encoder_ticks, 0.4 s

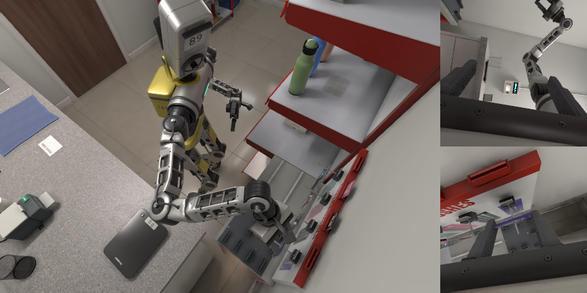R joints 85 79 -59 95 67 -93 -138, 474 -523 1163, 47 -30 -83, -54 -84 -1, 54. L joints -26 27 -16 130 -70 55 3, 224 11 989, 9 -99 12, -1 12 99, 110. Torso joints 447. Base. Camera 346 -629 1843, -15 49 -86, 97 22 -5
3019,2948,1382,3127,2809,995,481,54,1756,2358,1862,3529,1256,2676,2078,110,447,0,0,2048

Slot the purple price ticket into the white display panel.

3153,2765,1358,2846,2726,958,349,52,1755,2356,1862,3528,1255,2678,2078,110,447,0,0,2048
